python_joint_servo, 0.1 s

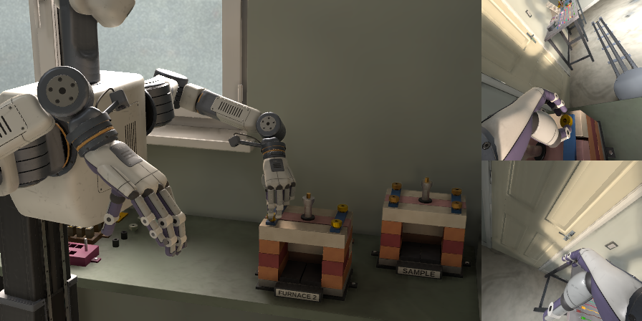R joints 97 89 -63 125 -92 88 -145, 420 -381 491, 0 0 -100, 100 0 0, 96, tips 15 -12 123, 21 106 124, 4 106 125, -13 107 122, -28 104 102. L joints 101 117 -117 117 112 -58 -67, 293 443 212, 0 0 -100, -55 84 0, 26, tips 16 -28 123, 24 -69 125, 6 -69 125, -10 -41 64, -21 -39 58. Torso joints 820. Base. Camera 929 -1181 896, -39 87 -30, 91 41 0
right.servo_j([1.693, 1.557, -1.095, 2.176, -1.603, 1.536, -2.523])
right.gripper.move(0.096)
right.move_thumb(0.015, -0.012, 0.123)
right.move_index(0.021, 0.106, 0.124)
right.move_middle(0.004, 0.106, 0.125)
right.move_ring(-0.013, 0.107, 0.122)
right.move_little(-0.028, 0.104, 0.102)
left.servo_j([1.754, 2.036, -2.047, 2.050, 1.956, -1.004, -1.177])
left.gripper.move(0.026)
left.move_thumb(0.016, -0.028, 0.123)
left.move_index(0.024, -0.069, 0.125)
left.move_middle(0.006, -0.069, 0.125)
left.move_ring(-0.010, -0.041, 0.064)
left.move_little(-0.021, -0.039, 0.058)
torso.move(0.820)
base.move(0.000, 0.000, 0.000)

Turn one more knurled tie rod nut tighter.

left.servo_j([1.752, 2.028, -2.076, 2.041, 1.954, -0.974, -1.191])
left.gripper.move(0.037)
left.move_thumb(0.015, -0.021, 0.124)
left.move_index(0.024, -0.072, 0.126)
left.move_middle(0.007, -0.072, 0.125)
left.move_ring(-0.010, -0.040, 0.066)
left.move_little(-0.021, -0.039, 0.060)
